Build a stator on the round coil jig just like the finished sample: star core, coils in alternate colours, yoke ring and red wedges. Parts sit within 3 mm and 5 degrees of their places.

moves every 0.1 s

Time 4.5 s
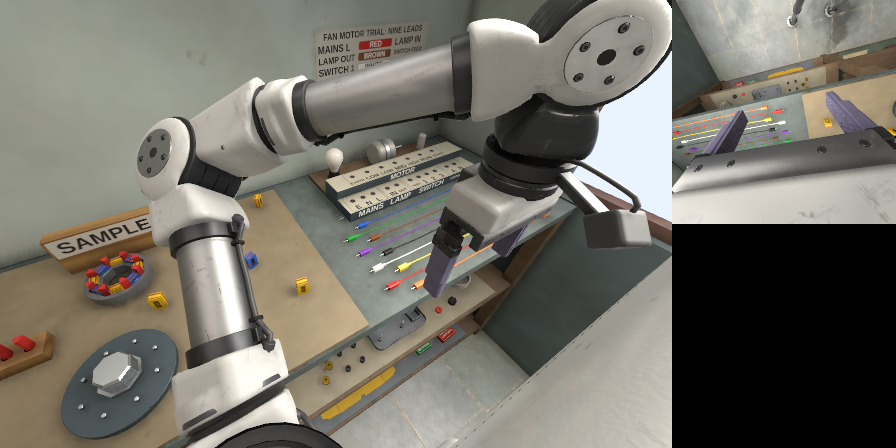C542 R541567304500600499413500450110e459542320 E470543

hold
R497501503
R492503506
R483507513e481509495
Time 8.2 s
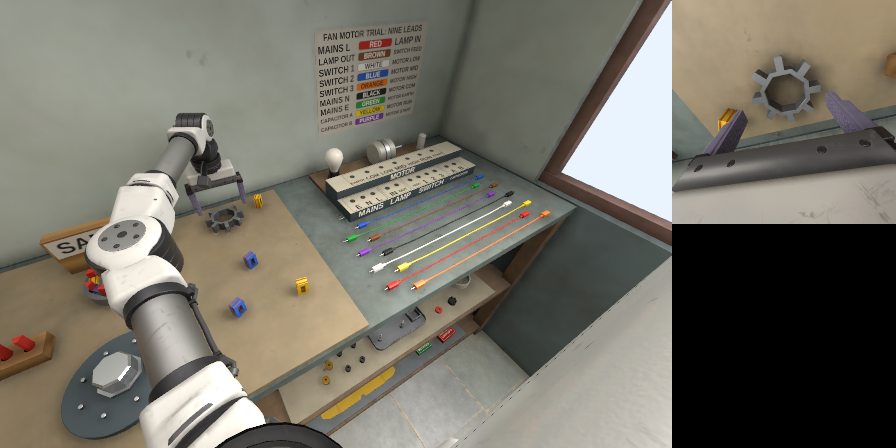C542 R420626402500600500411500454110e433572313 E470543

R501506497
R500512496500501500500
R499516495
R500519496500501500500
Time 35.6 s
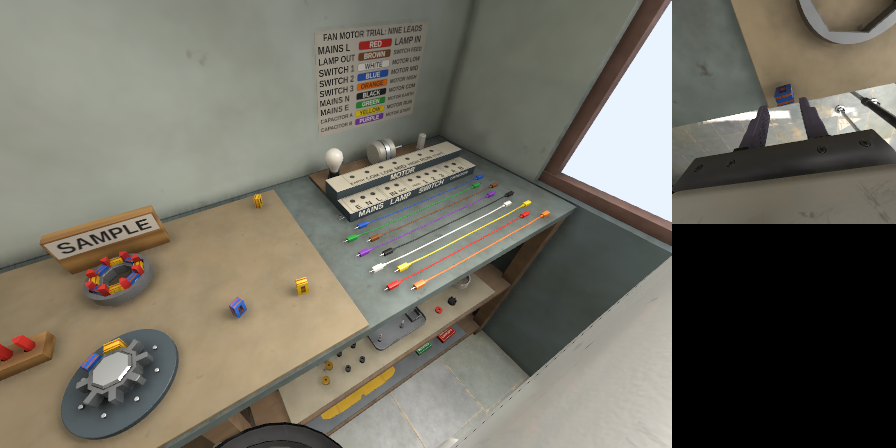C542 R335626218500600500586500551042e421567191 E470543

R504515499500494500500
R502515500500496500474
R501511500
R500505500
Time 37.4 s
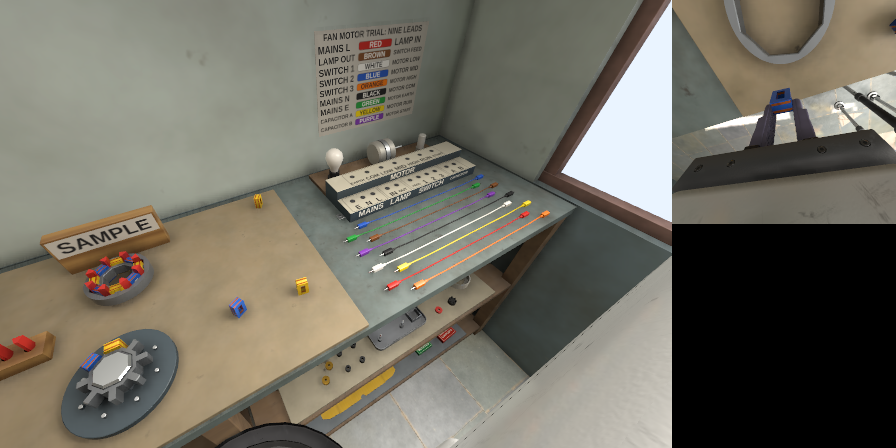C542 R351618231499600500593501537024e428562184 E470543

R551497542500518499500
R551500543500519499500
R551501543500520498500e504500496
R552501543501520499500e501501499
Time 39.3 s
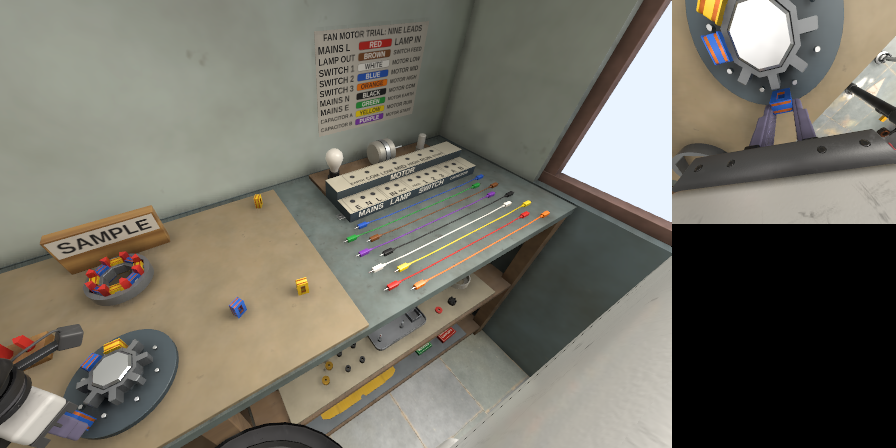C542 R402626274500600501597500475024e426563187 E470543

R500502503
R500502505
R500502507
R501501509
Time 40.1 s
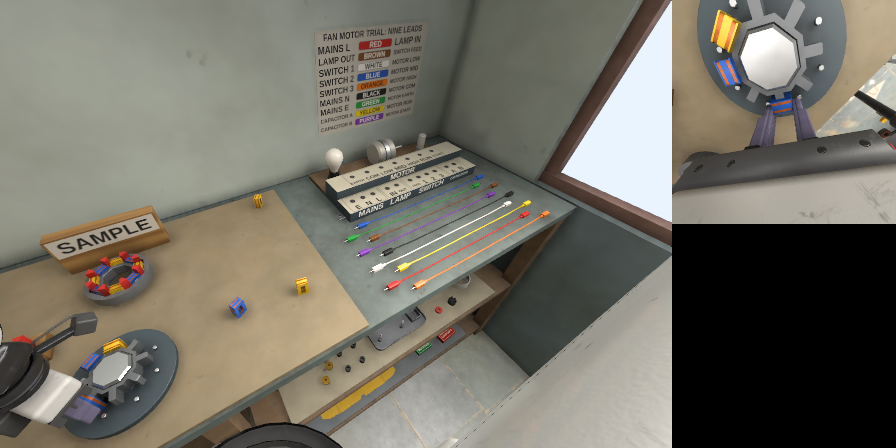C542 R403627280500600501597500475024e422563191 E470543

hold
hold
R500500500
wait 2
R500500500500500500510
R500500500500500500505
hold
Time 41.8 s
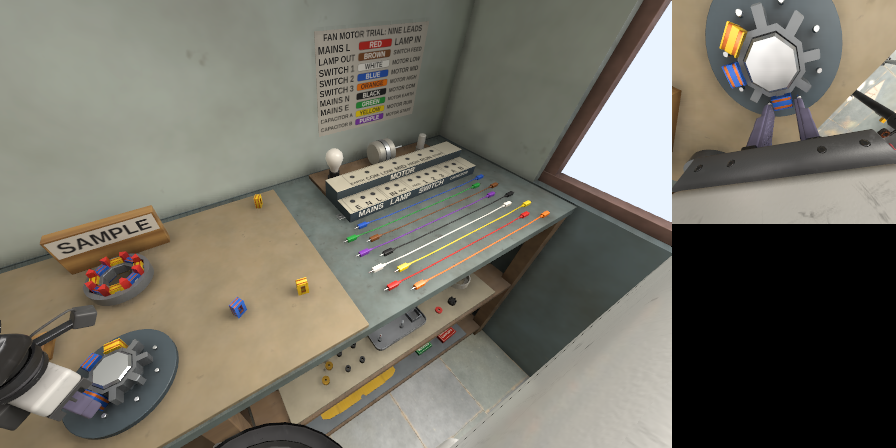C542 R403624281500600501597500475029e422562192 E470543

R502477501
R505476503
R511478508500498500513
R520483515500496500500
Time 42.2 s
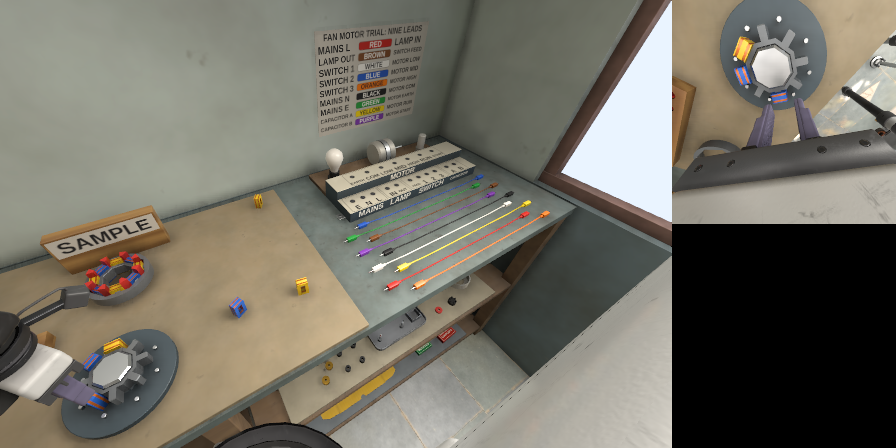C542 R406614283500600501597500477029e422556193 E470543

R531488523500493500500
R541493529500491500500
R547496533500490499500
R550499535500489499500e482492540
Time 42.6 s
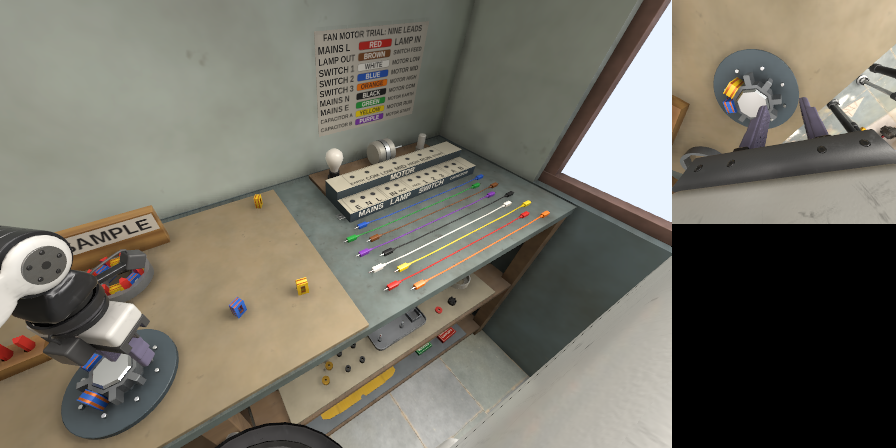C542 R424611296500600501599500490042e418550204 E470543

R551500535500487500500e479500547
R551500536500487500500e482496553
R551500536500487499500e482502557
R550500536501486499500e487502561
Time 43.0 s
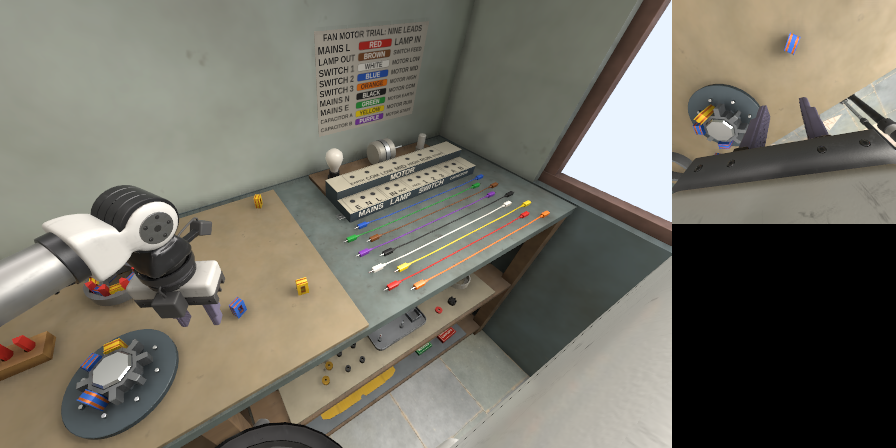C542 R443611309500600500600500506042e410549226 E470543

R550500536501486500500e490506566
R550500535500487500500e497500568
R550502535500487499500e502505569
R549505534501488499500e507507567
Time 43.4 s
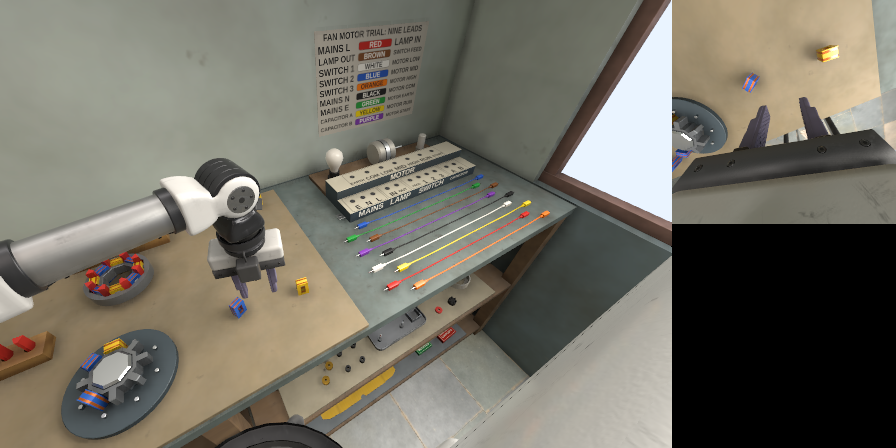C542 R467611327500600500596500528042e408549255 E470543

R544511531501489500500e512504560
R537516526501491500500
R527520520501493500500
R517521513501496499500
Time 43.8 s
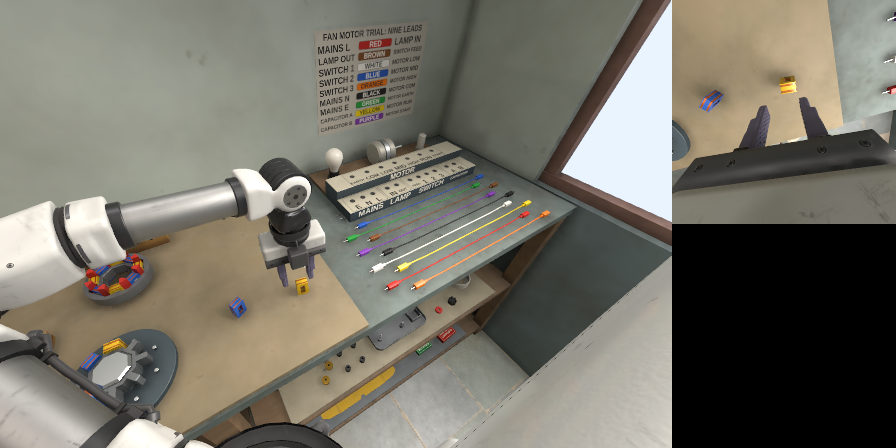C542 R482619337499600500592501540042e413550277 E470543

R509518507500498499500
R503512502500499500500
R501507500
R500503500
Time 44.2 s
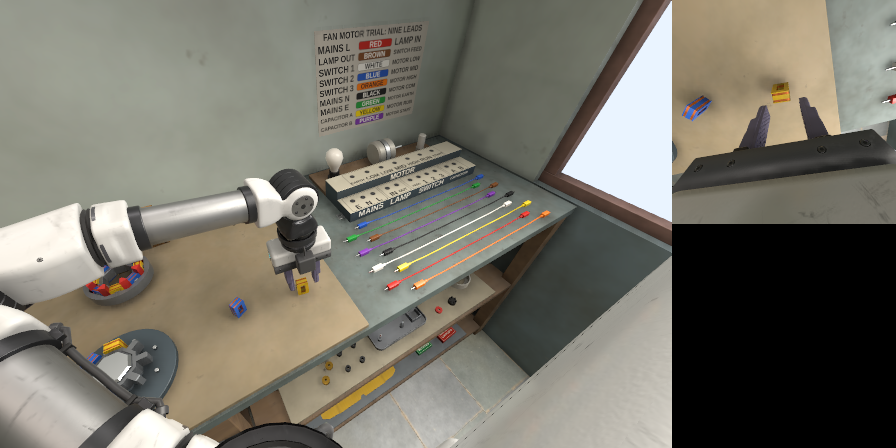C542 R484623338500600500591500541042e414552281 E470543

hold
hold
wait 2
R499503500500501500500
R499508499500503500500
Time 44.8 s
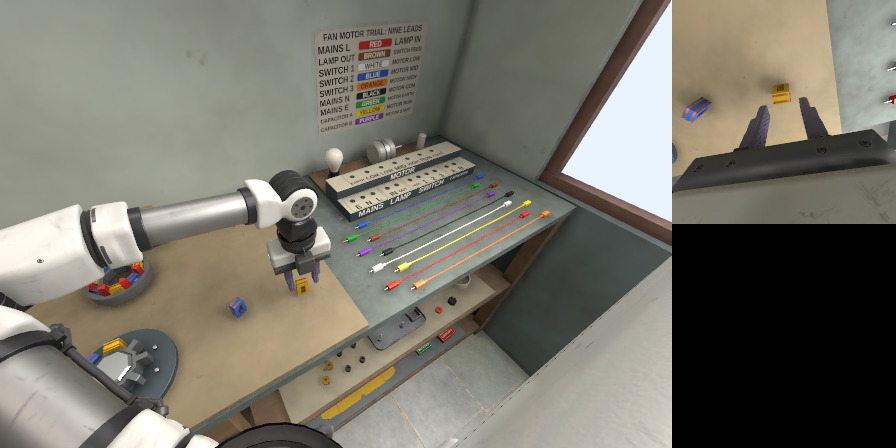C542 R483624338500600500592500540042e414553281 E470543

R499515499500504500500
R499519499500504500474
R500514500
R500506500
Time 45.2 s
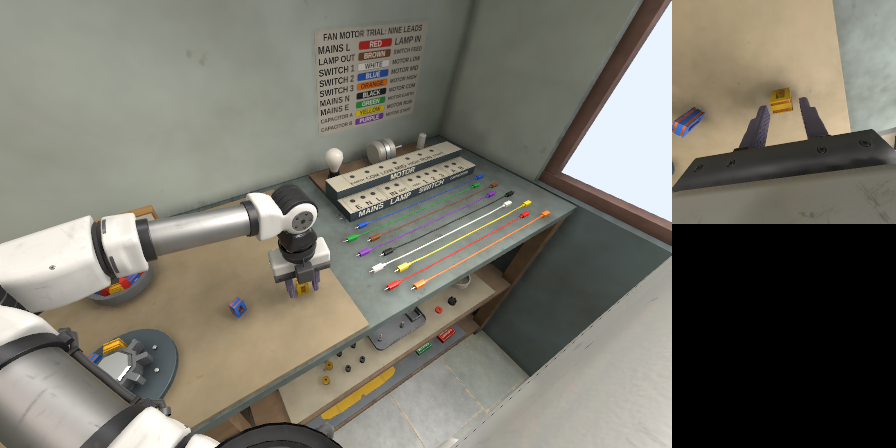C542 R483630338500600500593500536039e414556282 E470543

hold
hold
R500501500
hold
R500500500500500500491
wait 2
R500496500500499500500
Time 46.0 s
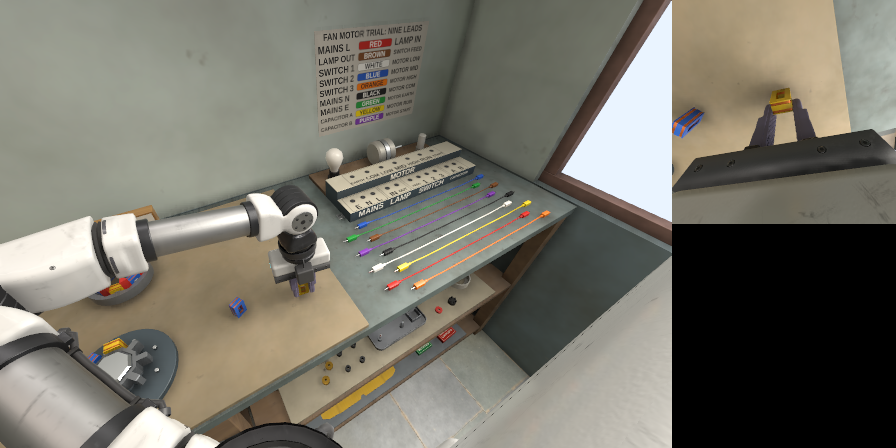C542 R483630338500600500593500536024e414556282 E470543

R499491499500497500500
R495483497500493500500
R489478494500488500500
R478476487500479500500
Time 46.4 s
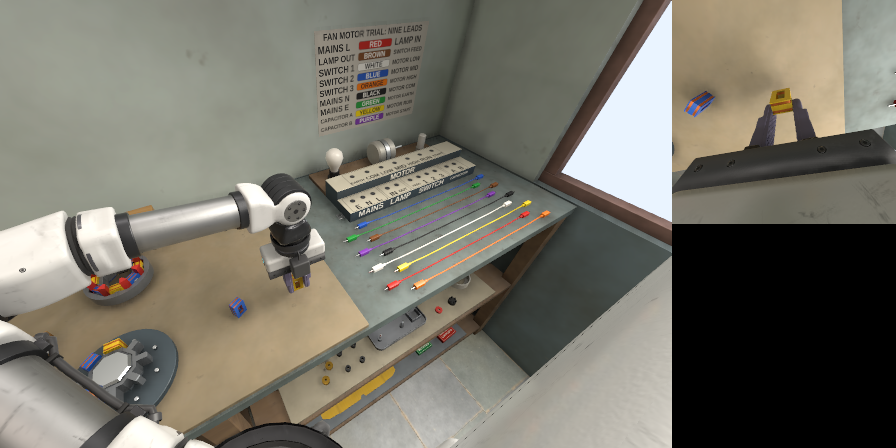C542 R480623336500600500587500549024e413552278 E470543

R467478481500471500500
R457484475500463499500e486497445
R450491472499458499500e484512441
R448496471499455500500e489509438
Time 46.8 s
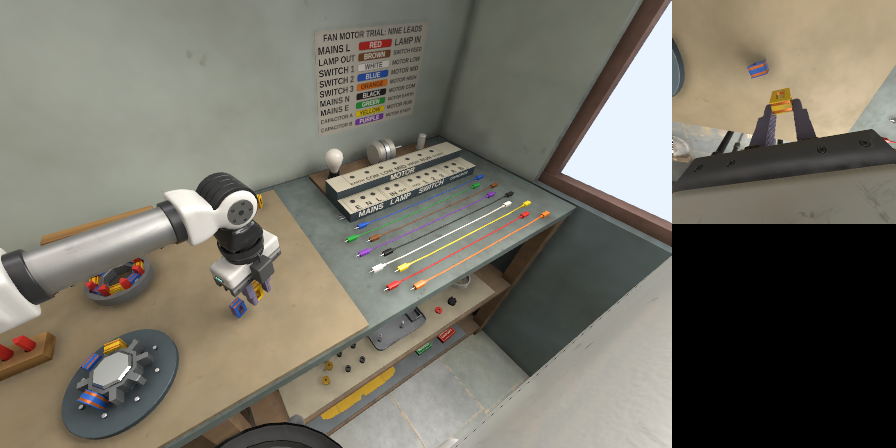C542 R463617327501600501554499584024e407551256 E470543

R447499470500454501500e498500437
R447501470500454501500
R447503470500455500500
R450506472499460500500
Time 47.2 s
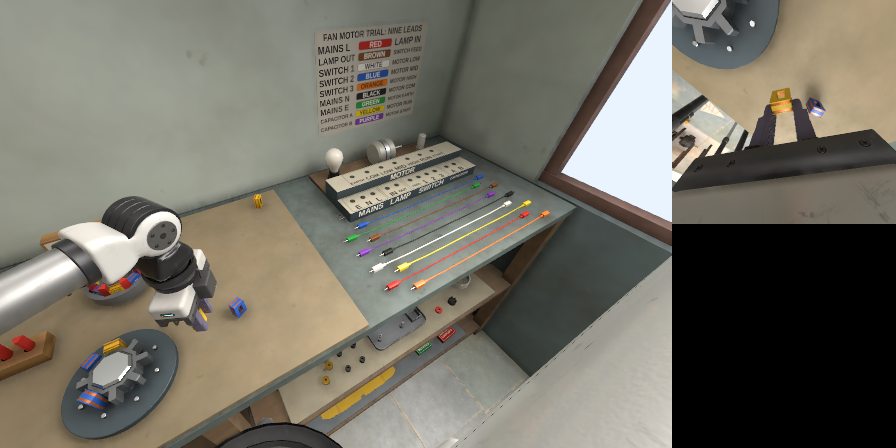C542 R438618312500600501481499598024e408550229 E470543

R455510475499466500500
R466514481500475500500
R477515487500484500500
R487512493500492501500
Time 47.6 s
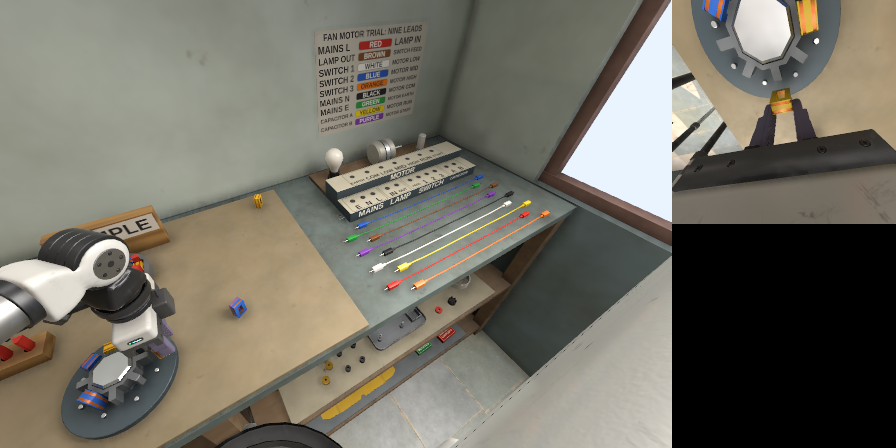C542 R425623304501600500450500587024e412551216 E470543

R495508497
R499504500
hold
R500500500
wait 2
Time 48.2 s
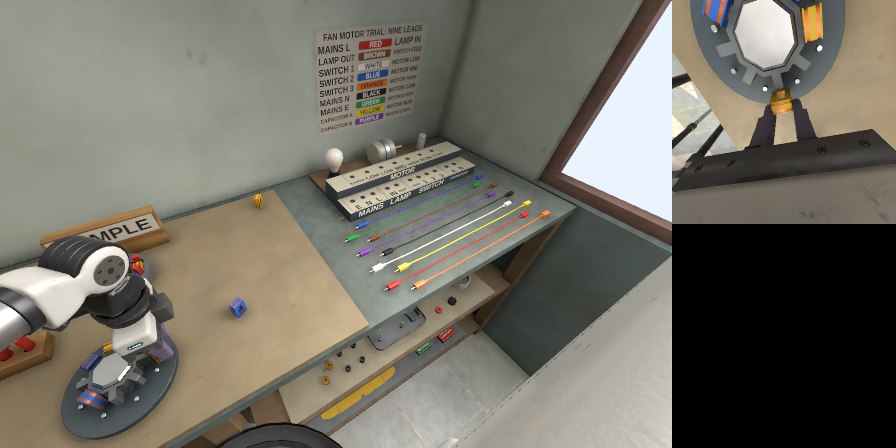C542 R424625304500600500450500587024e412552216 E470543

R500500500
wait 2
R499501500
R498503500
R496504499
R494504498500499500500
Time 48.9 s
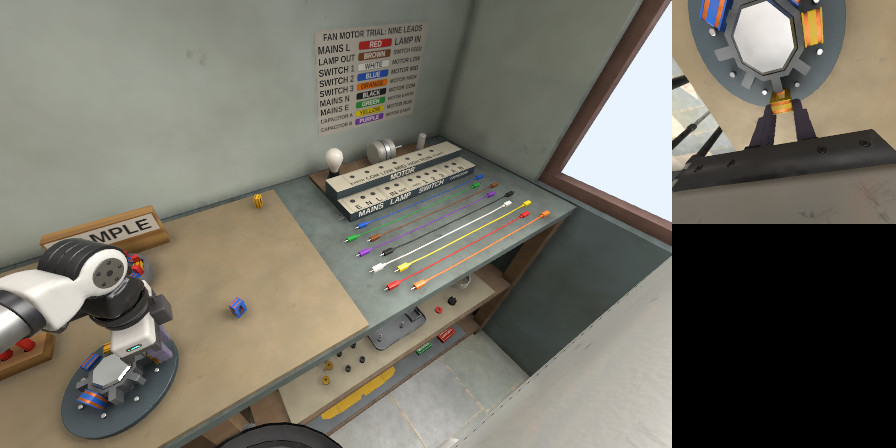C542 R423626304500600500450500587024e411553215 E470543

R492502496
R491501495
R491500494
R489501494499500501500
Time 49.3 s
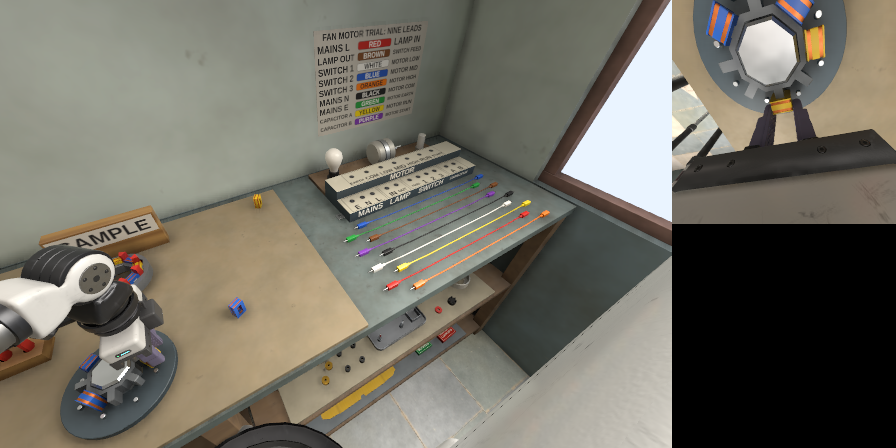C542 R420627302501600501449500586024e412554213 E470543

R492500496
R496499498
hold
hold
R497499498
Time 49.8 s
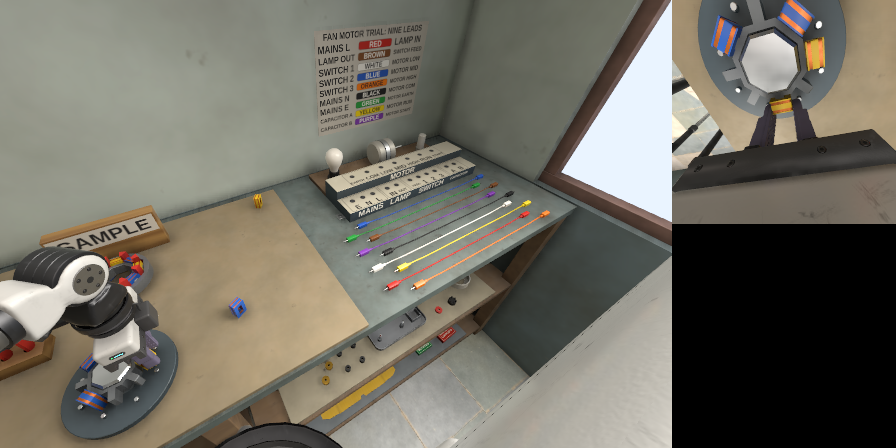C542 R419627301501600500449500586024e412554212 E470543

hold
R496499498
hold
hold
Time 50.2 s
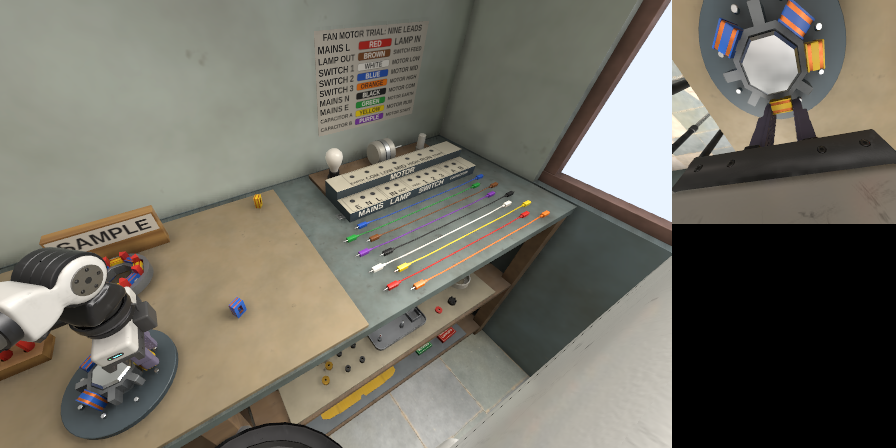C542 R418627301501600500450500586024e412554212 E470543

hold
R500500500500500500500
hold
hold
hold
R500500500
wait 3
R500500500500500500510
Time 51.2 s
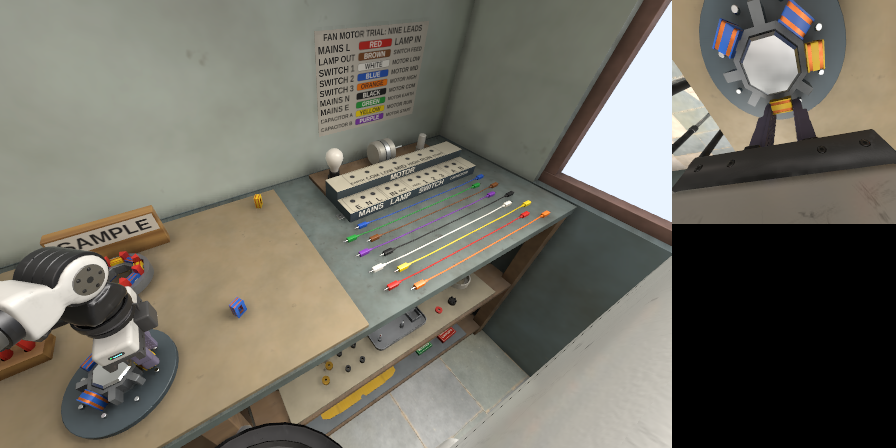C542 R418627301500600500449500586024e412553212 E470543

R500500500500500500505
hold
hold
hold
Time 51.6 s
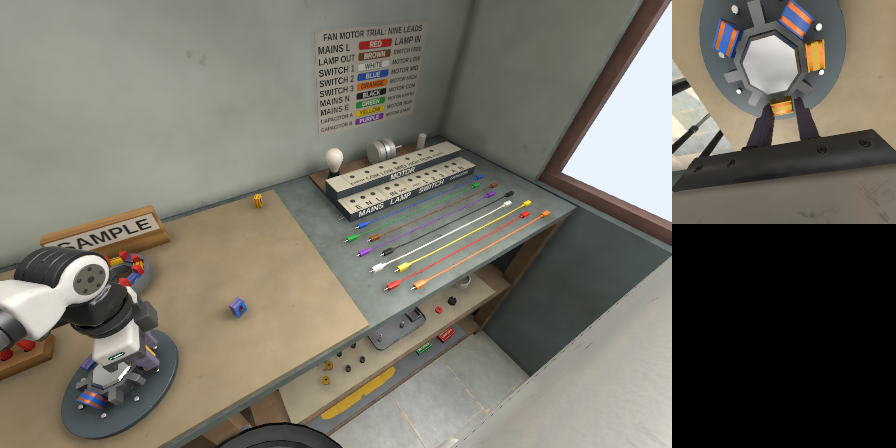C542 R418627301500600500449500586029e412553212 E470543

hold
R500499500
R499496499
R497491499
R498484499
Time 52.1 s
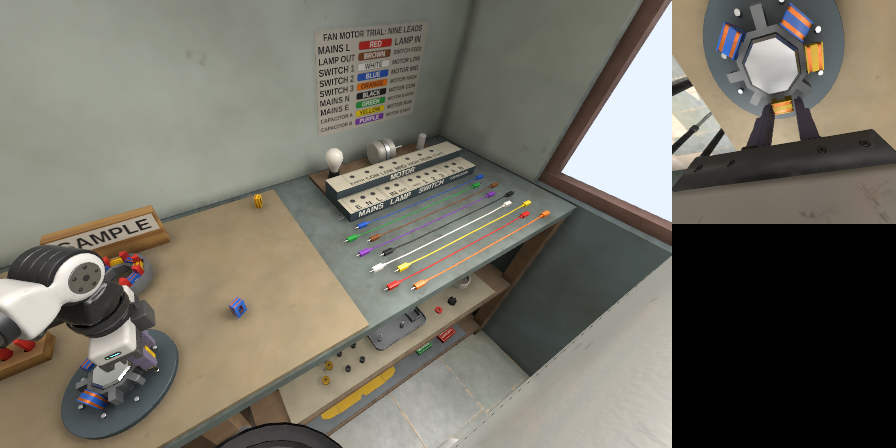C542 R418625301500600500449500586029e413553212 E470543

R500479500
R503477502500502500500
R507477505500505500513
R516480512500512500500
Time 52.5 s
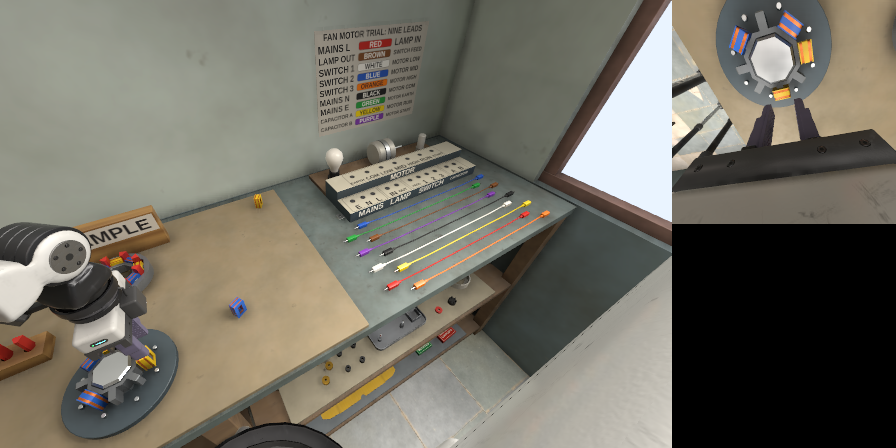C542 R418617301500600500451500587029e414548212 E470543

R525485518500519500500e489509522
R535491525500528500500e482520532
R542497530500535500500e483514543
R545502532500538500500e487507550
